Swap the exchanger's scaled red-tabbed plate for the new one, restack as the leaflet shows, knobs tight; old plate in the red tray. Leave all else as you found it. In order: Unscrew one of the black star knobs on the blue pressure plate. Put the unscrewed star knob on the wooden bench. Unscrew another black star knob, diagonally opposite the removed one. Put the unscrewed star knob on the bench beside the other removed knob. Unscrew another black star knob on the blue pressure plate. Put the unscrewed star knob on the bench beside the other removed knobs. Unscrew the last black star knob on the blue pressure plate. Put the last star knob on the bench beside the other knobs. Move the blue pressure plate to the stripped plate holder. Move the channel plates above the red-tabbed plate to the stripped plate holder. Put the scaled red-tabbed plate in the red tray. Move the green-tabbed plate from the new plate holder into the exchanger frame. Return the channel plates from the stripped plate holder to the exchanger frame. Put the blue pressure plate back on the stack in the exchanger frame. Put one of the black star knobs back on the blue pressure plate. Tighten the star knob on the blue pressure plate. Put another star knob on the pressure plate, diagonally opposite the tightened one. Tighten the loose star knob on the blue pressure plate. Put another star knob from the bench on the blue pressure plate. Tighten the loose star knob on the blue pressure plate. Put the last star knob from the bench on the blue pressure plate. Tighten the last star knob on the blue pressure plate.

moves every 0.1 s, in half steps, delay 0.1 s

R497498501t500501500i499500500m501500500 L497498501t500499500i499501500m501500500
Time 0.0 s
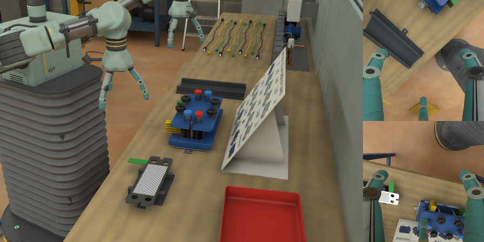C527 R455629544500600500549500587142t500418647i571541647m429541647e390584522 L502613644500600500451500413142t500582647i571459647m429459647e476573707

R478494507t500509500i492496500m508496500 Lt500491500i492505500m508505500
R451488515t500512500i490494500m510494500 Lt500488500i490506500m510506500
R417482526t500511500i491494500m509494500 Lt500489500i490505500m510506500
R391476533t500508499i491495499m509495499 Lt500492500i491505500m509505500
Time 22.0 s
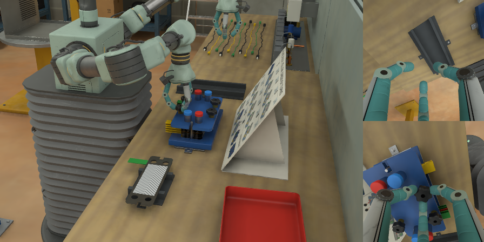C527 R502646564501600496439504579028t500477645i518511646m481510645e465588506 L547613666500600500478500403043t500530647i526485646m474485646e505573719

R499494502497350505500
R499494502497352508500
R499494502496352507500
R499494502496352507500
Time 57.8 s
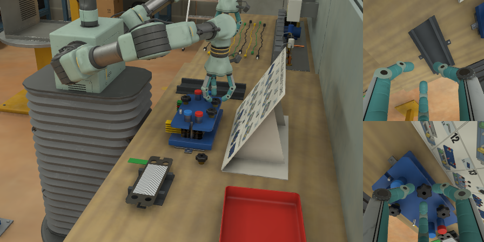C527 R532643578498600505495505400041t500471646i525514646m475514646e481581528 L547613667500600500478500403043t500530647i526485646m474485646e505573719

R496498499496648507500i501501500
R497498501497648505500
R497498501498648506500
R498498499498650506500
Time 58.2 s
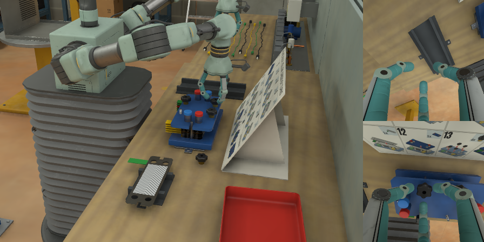C527 R532643578498600504423501437043t500470647i525515646m474515647e481582527 L547613667500600500478500403043t500530647i526485646m474485646e505573719

R497498498497650508500
R497498498497650508500
R497496501497648508500
R497498501497648508500e503506502
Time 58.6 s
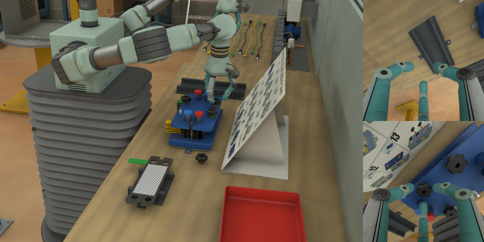C527 R532643578498600505401497516043t500470647i526515646m474515647e481583527 L547613667500600500478500403043t500530647i526485646m474485646e505573719

R498498499497648508500
R497498498496648507500
R498498499496648507500
R496498499496648507500
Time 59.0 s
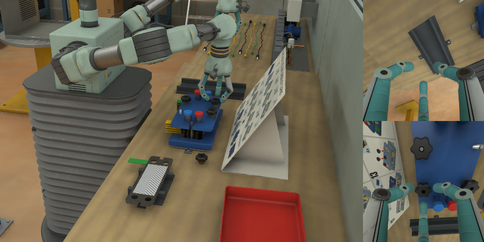C527 R532643578498600505445495584043t500470647i526515646m474515647e481584527 L547613667500600500478500403043t500530647i526485646m474485646e505573719

R497498501498648506500
R497500501498650506500
R498504499498650506500
R497512498497650508500
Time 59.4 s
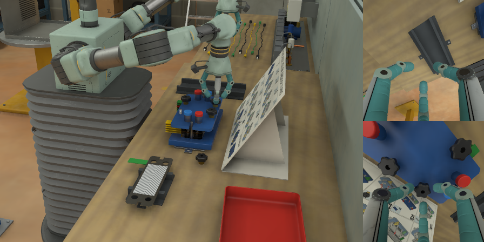C527 R532643578498600505526496597043t500470647i526515646m474515647e482586526 L547613667500600500478500403043t500530647i526485646m474485646e505573719

R498516499497640508500
R498512499498602506500
R497506501499556502500
hold
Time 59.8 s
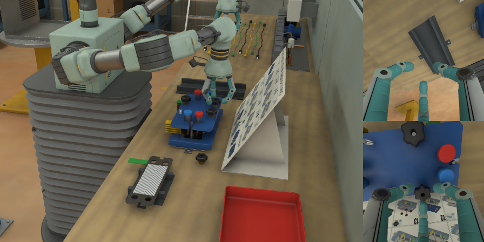C527 R532646578497600505583499556043t500470647i526515646m474515647e483589526 L547613666500600500478500403043t500530647i526485646m474485646e505573719

R496498499
hold
R497498498500500500500
Rt500505500i496498500m505497500
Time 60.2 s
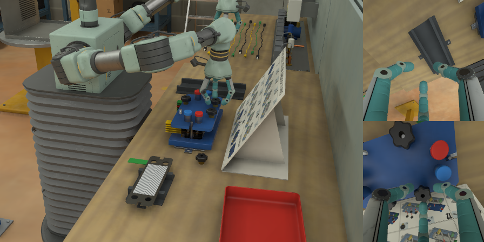C527 R532646578498600505586499552043t500470647i526515646m474515647e483589525 L547613667500600500478500403043t500530647i526485646m474485646e505573719

hold
Rt500505500i496498500m505497500
Rt500505500i496497500m505497500
Rt500500499m503499500
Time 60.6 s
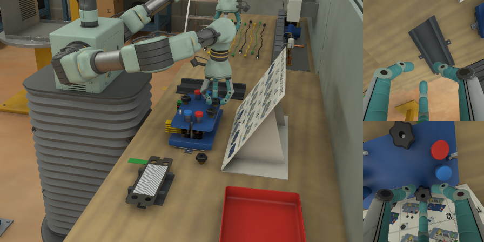C527 R532646578498600505586499552033t500475647i521513646m479512647e483589525 L547613667500600500478500403043t500530647i526485646m474485646e505573719

Rt500499499i496497500m501500499
R497496501501486498500t500502500i499499500m503498499
R497498501501464498500t500515495i484491492m519489491
R497496498502430497500t500525489i473484482m530483481
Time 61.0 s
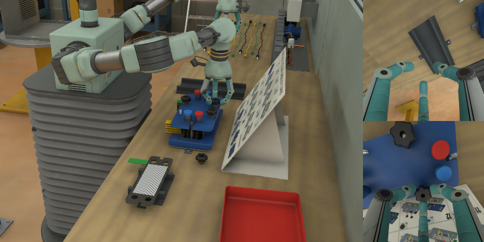C527 R532646578498600505582499557030t500476647i519511646m480511647e483589525 L547613667500600500478500403043t500530647i526485646m474485646e505573719

R498498499503396495500t500525487i472483481m531483479
R497496501503372495500
R497496501503358492500
R497496501503352492500t500525487i471482480m532482478
